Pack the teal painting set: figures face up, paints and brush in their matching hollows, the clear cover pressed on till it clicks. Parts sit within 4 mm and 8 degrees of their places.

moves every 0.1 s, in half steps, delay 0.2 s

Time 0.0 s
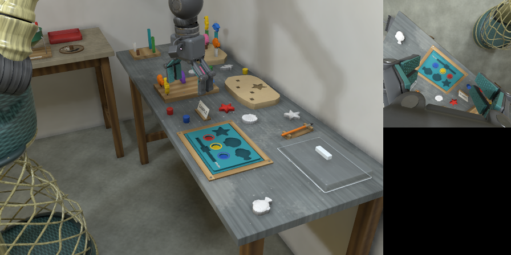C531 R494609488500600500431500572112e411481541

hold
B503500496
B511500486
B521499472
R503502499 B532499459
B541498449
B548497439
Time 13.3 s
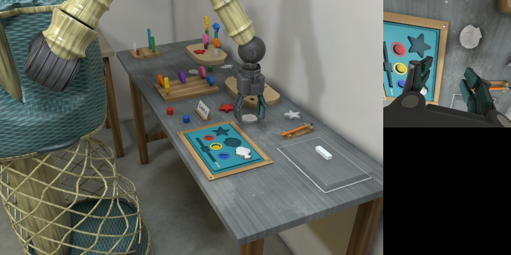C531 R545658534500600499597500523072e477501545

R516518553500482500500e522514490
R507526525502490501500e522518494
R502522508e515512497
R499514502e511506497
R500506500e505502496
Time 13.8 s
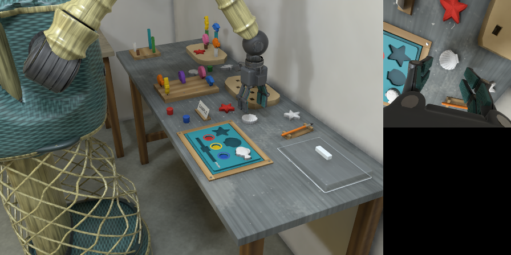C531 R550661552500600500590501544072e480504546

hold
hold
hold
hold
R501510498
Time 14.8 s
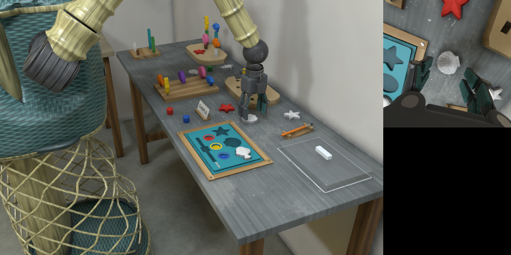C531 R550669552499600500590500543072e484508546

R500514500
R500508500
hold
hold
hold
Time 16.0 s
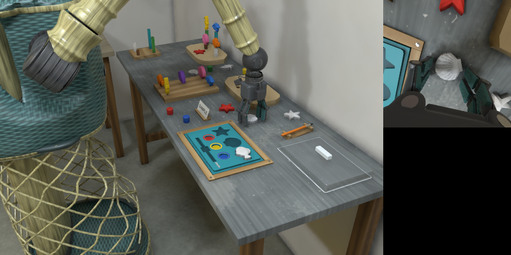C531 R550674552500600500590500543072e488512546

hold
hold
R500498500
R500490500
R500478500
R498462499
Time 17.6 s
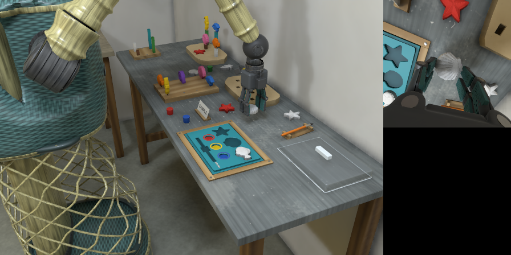C531 R550663551500600500589500546058e482505545

R482496471500440500500
R480496470500436500500
R478496469500436500500
R480496470497436501500
R480496470497436501500
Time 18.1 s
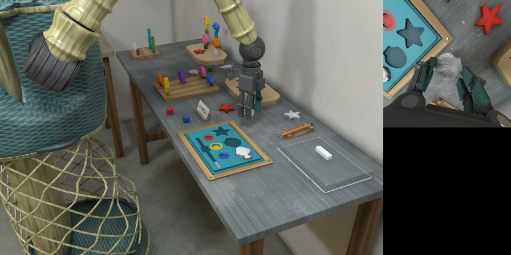C531 R546662545500600500558500581058e484501531

R478496469499436502500
R479498468500434500500
R481498469500434500500
R480498470500436500500
R480498470499436502500
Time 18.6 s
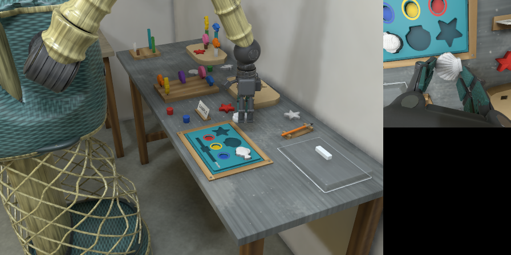C531 R541661536500600500500500600058e485498515

R478500469499436502500e504500433
R481500469500436500500e502500432
R480500470500434500500e500502436
R480500470498434499500e499504437
R478502469497436501500e497504436
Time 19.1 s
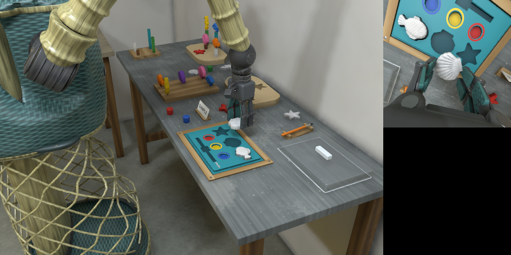C531 R535661528500600500441500581058e485497497

R478502469499438502500e497506436
R482502471500442500500
R485506478500450500500
R490514485500468500500
R495522493499484502500
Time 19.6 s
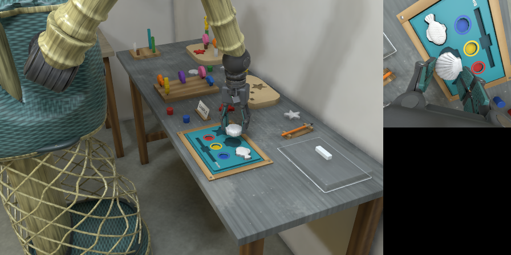C531 R530661519500600500406500533058e485498480

R498520499
R499514502498498499500
hold
hold
hold
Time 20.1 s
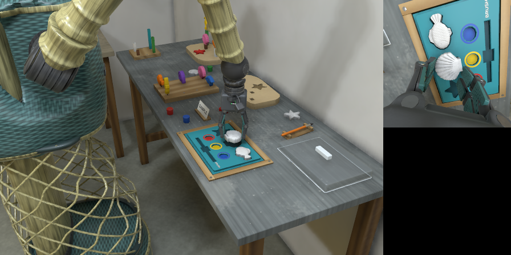C531 R529666517500600500401500517058e487501478

hold
hold
R498508503
R498518508
R499524506
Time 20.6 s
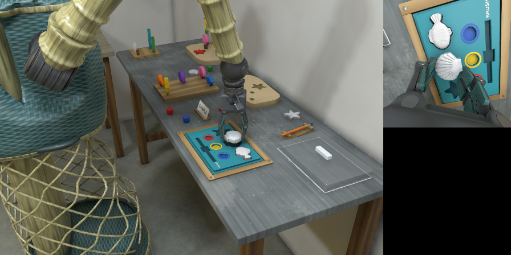C531 R529666517500600500401500517058e487501479

R500522504
R499514502
R500508500
hold
hold
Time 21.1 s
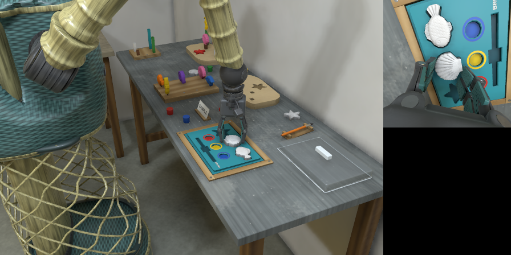C531 R528671518500600500401500517058e491504483

hold
R500500500500500500510
R500500500500500500508
hold
hold
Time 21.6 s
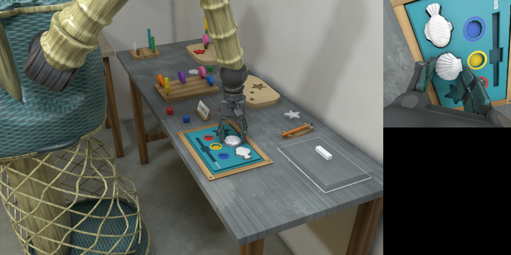C531 R528672518500600500402500517058e491504483

R499500502
hold
hold
hold
R500486500
R503468502500502500509
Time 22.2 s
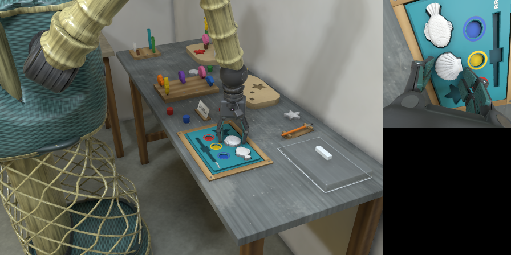C531 R528672518500600500401500517066e491504483

R516450512500510500500
R534444526500520500500
R559460543500534500500
R578480553500546500500e519512539
R585490560500552500500e529522551
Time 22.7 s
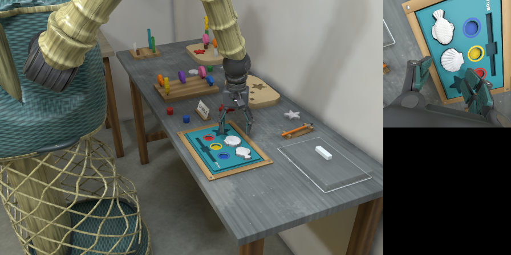C531 R531664520500600500403500523075e487500480

R585492560501552498500e529522558
R584490559501550498500e528522564
R585490560501552498500e527526566
R586492558501552498500e526528568
R585492557501550498500e526532568
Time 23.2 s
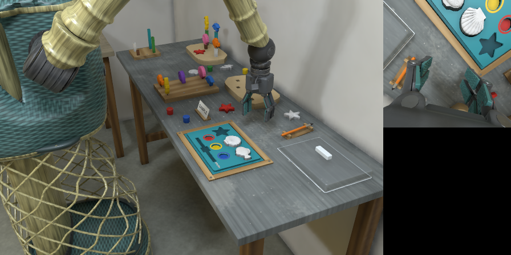C531 R554659537500600500425500566075e493505494

R585490557501550498500
R584492559501550498500
R573504550501544498500
R556516539501534498500
R534522522501520498500
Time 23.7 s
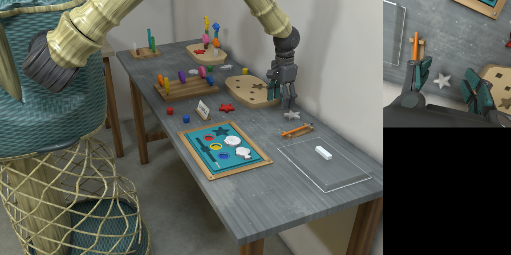C531 R578657553499600500465500593075e501515513

R514524508499508497500
R503520502
R502510501
R500504500500500500500
hold
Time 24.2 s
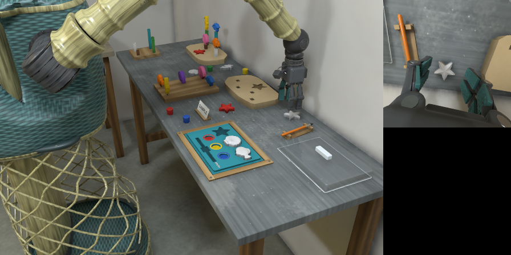C531 R586662559500600500481500598075e505523521

hold
hold
hold
R499510502
R501524503
R501536503
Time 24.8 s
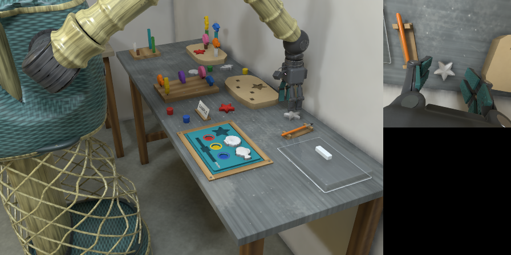C531 R586663559500600500481500598075e505523521

R501540503
R499534502
R499524502
R499514502
R499508502
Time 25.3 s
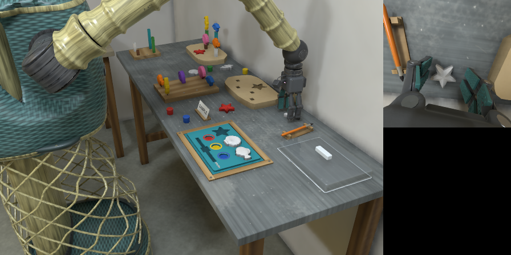C531 R586672559500600500481500598075e508528523

hold
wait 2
R500502500
R500502500500502500477
hold
hold
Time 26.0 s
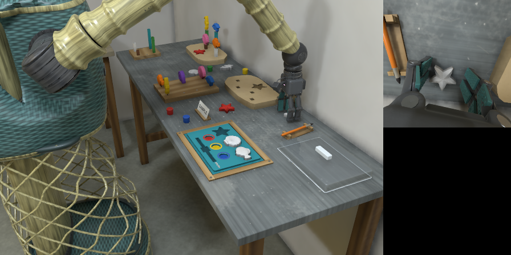C531 R586674559500600500481500598075e509530523

hold
hold
R500490500
R500476500
R497460501
R497452501
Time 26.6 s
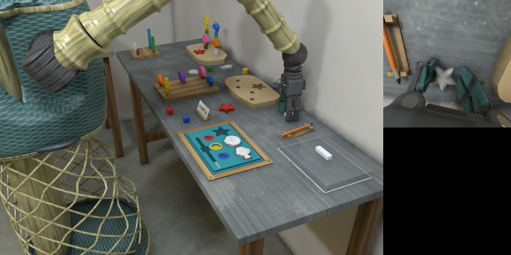C531 R586674559500600500482500598056e509530523

R500458500
R502470501
R500486500
hold
hold
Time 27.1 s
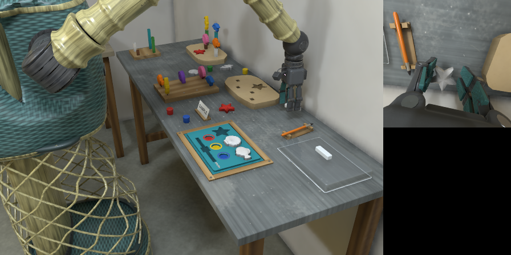C531 R586663559500600500482500598056e505523522

hold
R489498496
R471496490
R448490482
R429486476e469452478
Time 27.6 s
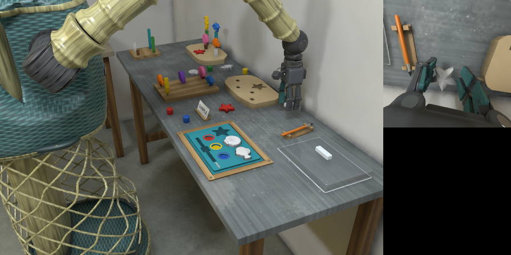C531 R585663559500600500482500598056e505522522

R414486469e463444476
R406486467
R404486466501502503500
R404490466
R404494466
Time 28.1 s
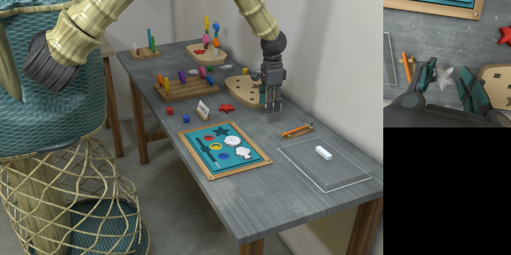C531 R566660552501600500482500598056e495509517

R404498466
R404500466
R404500466500502500500
R404500466
R406502467
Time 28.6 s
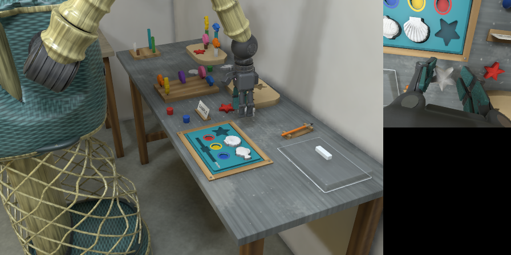C531 R540658542500600500483500599056e484497514

R422512472
R441522478499502502500
R466528487
R486526497499500502500
R496518500
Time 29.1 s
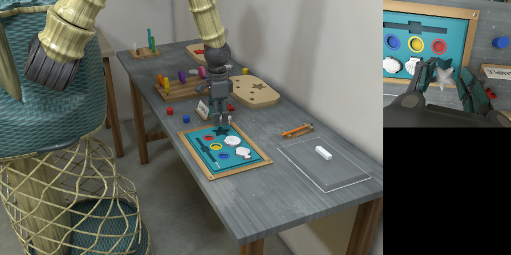C531 R516662534500600500485500599056e476490514

R500510500
R500504500
hold
hold
R499500502
hold
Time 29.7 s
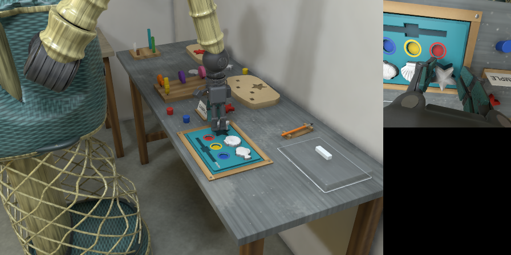C531 R515665533500600500485500599056e479493516

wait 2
R501512498
R499524497
R500526500
R500522500
R500516500
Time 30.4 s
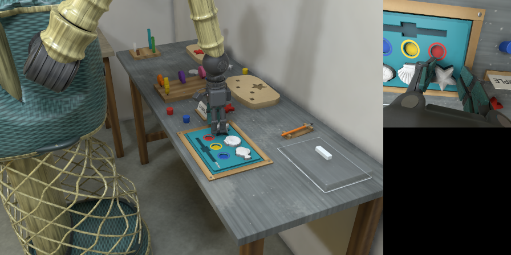C531 R515669533500600500485500599056e482495517

R500510500
R500504500
hold
hold
R500500500500500500510
R500500500500500500508
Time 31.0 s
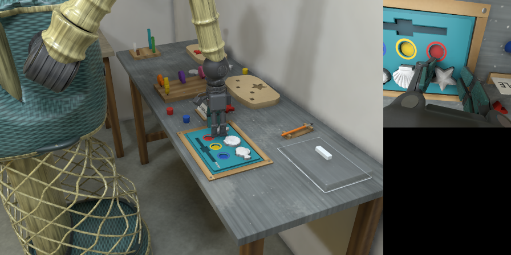C531 R515672533500600500485500599056e484498518

hold
hold
hold
hold
R500484500
R500468504500500500477
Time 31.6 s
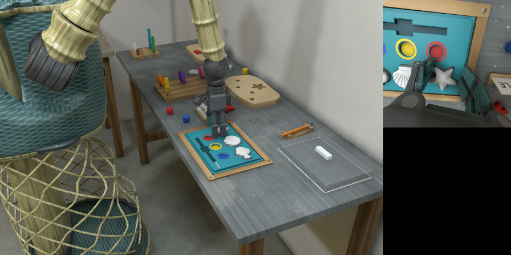C531 R515672533500600500485500599065e484498518

R504448518
R510438538
R520448569499498497500e464476519
R528466592e479494541
R530476600501498498500
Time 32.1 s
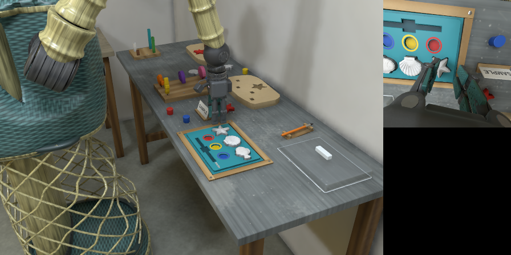C531 R517662537500600500485500599042e477491517

R530478600501498498500
R529476599501498498500
R529476602502498497500
R530476600
R530476600501498498500
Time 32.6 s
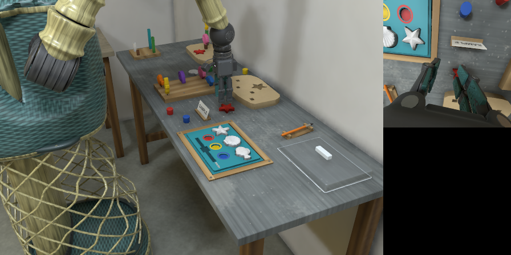C531 R525653566502600500483501598041e472491531

R530476600502498497500
R530476600502498497500
R530476600502498497500
R530478600e512524532
R530488600501498498500e528532520
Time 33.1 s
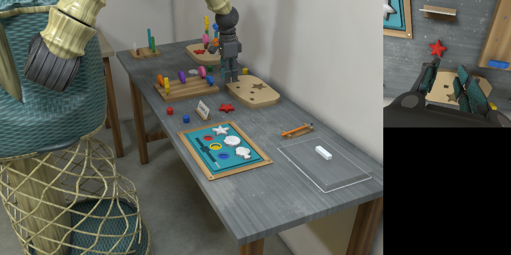C531 R533647594505600500481500598041e470495545

R533498599502496497500e538542517
R530510600e544550520
R529514602502498497500e554558519
R531518603e553566521
R532520601502498497500e553572521
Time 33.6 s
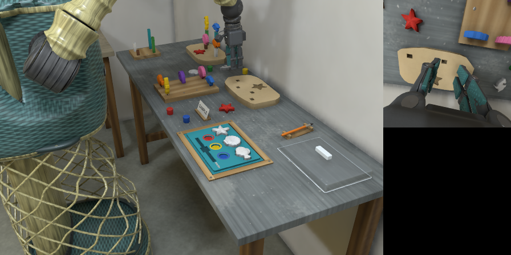C531 R542646622506600501479500598041e477505553

R530520600502498497500e553578521
R530518600502498497500e548582525
R530520600502498497500e549594528
R529522599502498497500e541598533
R525530586502498497500e532594532
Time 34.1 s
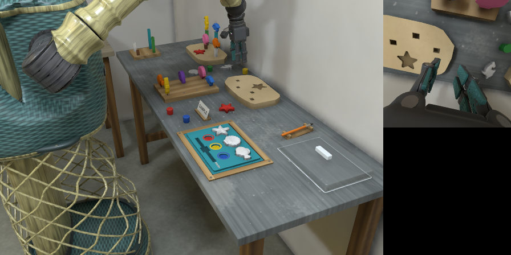C531 R550651649508600501477501597041e491526560

R520536566502498497500e529588526
R512534539e524568511
R506530517e514540503
R502522504e506518501
R499512502e502506501
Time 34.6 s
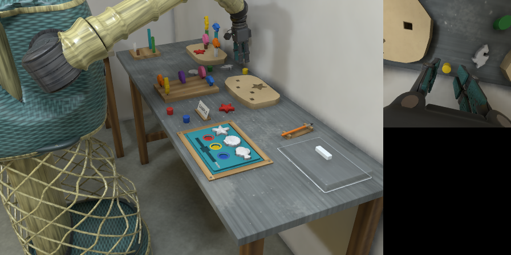C531 R555659667510600502476500597041e500550567

R498506499
hold
hold
hold
hold
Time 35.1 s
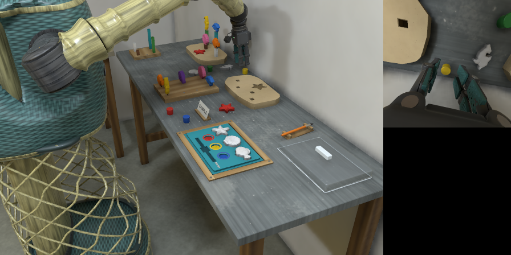C531 R556661667510599503476500597041e501553567

R502510501
R502524501
R502536501
R502540501
R503532499
R503522499
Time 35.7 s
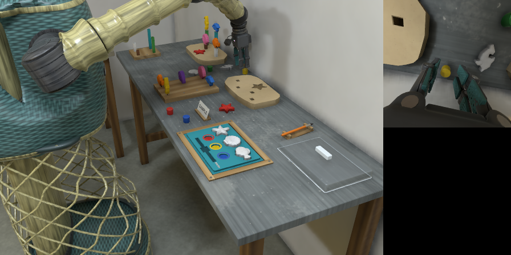C531 R556666667510599502476500597041e502556568

R500514500
R499508502
R500502500
hold
hold
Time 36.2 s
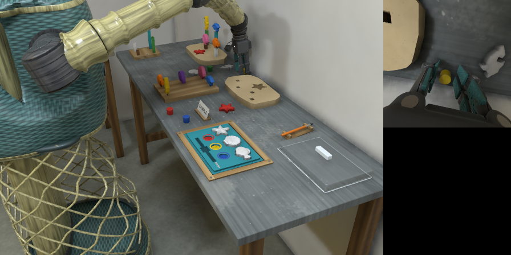C531 R556672667510599503476500597041e502559570

R500500500
hold
hold
R500500500500500500481
hold
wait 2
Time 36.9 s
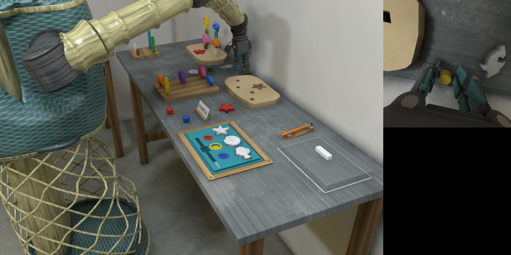C531 R556672667510599503476500597032e502560570

R498496499
R498488499
R500478500
R500464500e500482488
R499454502e497476489
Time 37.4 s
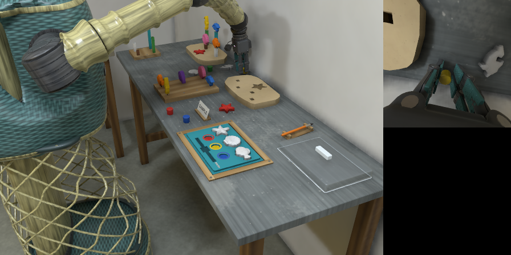C531 R556670667510599503476500597026e502559569

R500456500e498478492
R498470499
R498486499
hold
hold
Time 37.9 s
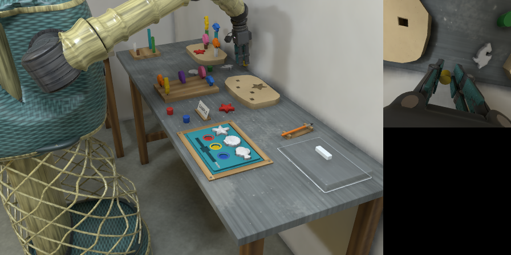C531 R556661667510599503476500597026e501553567

hold
R496498486
R491496467
R483490442500502500500
R477486420
R473484406500502500500e505430427
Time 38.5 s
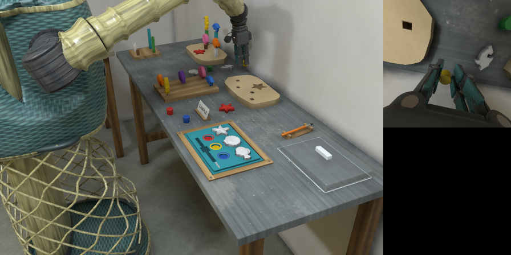C531 R555660664510599502476500597026e502550565

R470484400499504502500e503432421
R469486397e500434424
R470484395499502502500e494434425
R467486396499504502500e489438427
R467486396e488444429
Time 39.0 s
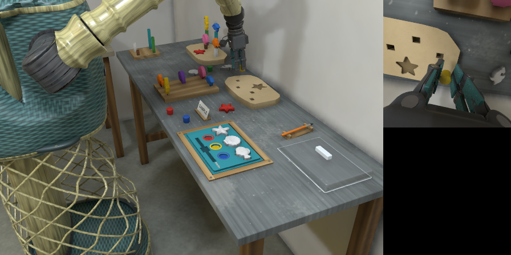C531 R548657639511599503478500598026e502531546

R470488395499502502500e486448428
R470492395499502502500e485452429
R470496395499504502500e483456433
R469498397e482460435
R469502397497504501500e480462438
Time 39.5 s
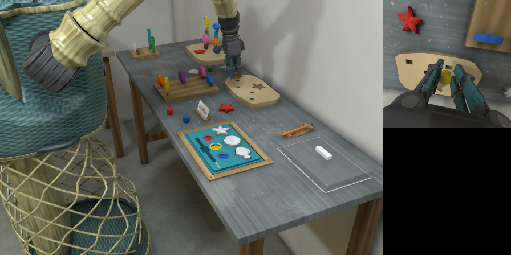C531 R539653611511599503481499598026e498515526

R469504397e481466441
R470504395499502502500e479466440
R470504395499504502500e476468441
R467504396e475472442
R467504396498502499500e475474442
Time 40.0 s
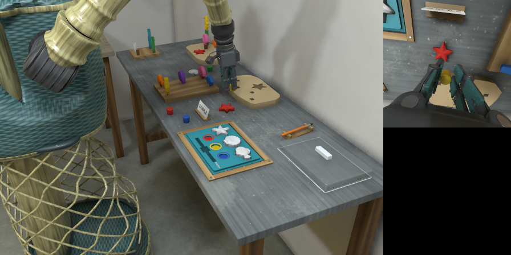C531 R531654582510599502484499599026e492504509

R469504397500502500500
R469504397499504502500
R469504397e470478448
R469504397497502501500e470480448
R469504397498504499500e470480448
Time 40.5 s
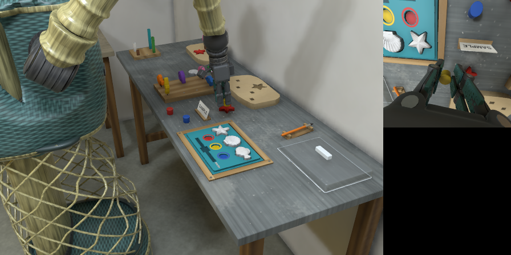C531 R523655557510599503486499599026e485497493

R469504397e468482447
R469504397e466484446
R470506400497504501500e469488450
R473514413e480492470
R481524429
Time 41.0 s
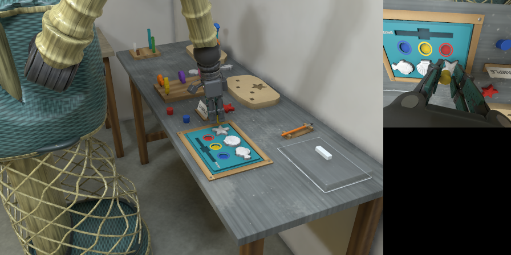C531 R514656525511599502489499599026e476492477

R488528456
R494528483
R499520497
R502512501
hold
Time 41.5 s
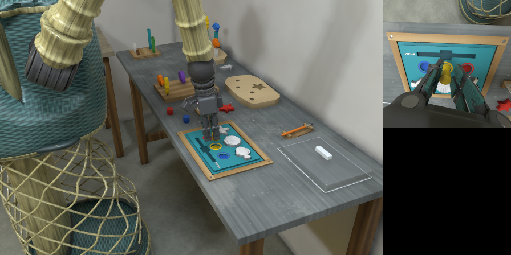C531 R509662510510599501490500600026e476491478

R500502500
hold
hold
hold
hold
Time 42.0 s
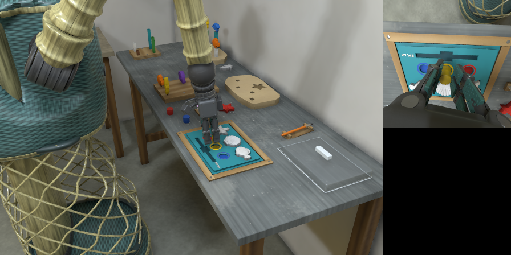C531 R509664509510599501490500600026e477492482

R498510499
R498520499
R499522502
R499518502
R498514499e508504592
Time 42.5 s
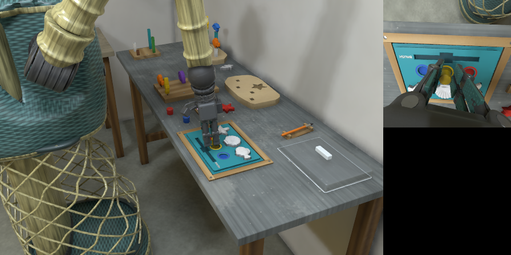C531 R509667509510599501490500600026e479492488

R500508500e502504586
Re500502553
hold
hold
hold
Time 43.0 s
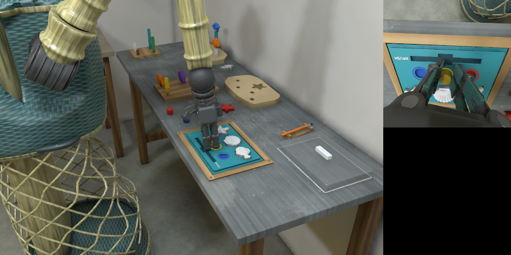C531 R509670510510599501490500600026e481493508

hold
R499500502500502500510
R500500500500502500509
R500500500500500500500
hold
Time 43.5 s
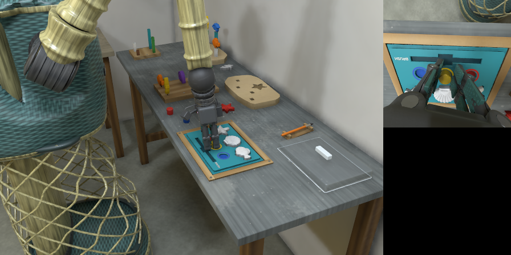C531 R509670509510599501491500600035e481493508

hold
hold
R500484500e490490428
R498468503500500500506e477482370
R487450515502498501500e461478358
R476442537e453478393
